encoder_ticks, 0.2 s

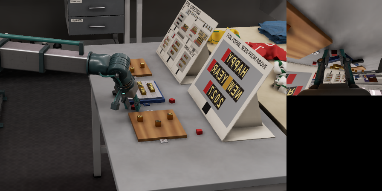R joints 20 88 131 132 29 -80 -78, 794 -152 22, 29 41 -87, -82 58 0, 30. Torso joints 561. Base. Camera 482 -1742 808, 20 89 -42, 98 -21 2
2274,3044,131,132,2381,1134,1163,30,561,0,0,2048

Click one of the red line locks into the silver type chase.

2274,3043,131,132,2381,1135,1163,7,561,0,0,2048
